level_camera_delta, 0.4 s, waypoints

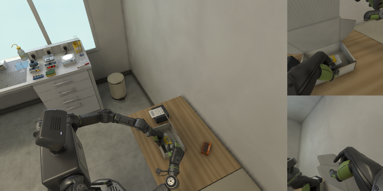R 111 1006 577, -18 30 94, 57 -74 35, 14, tips 15 27 124, 15 68 126, 7 43 74, -10 41 66, -21 40 59. L 53 1170 661, 15 91 -40, -93 0 -36, 0, tips 15 -41 124, 17 -53 125, 7 -45 63, -10 -43 56, -22 -41 51. Base. Camera 2106, -4 71 70, 100 5 0

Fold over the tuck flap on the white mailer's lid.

R532460520502500496500t500500500i500500500m500500500r500499500l500499500 L500501500500500500500t502480492i504521490m500500500r500501500l501501501 B500500500
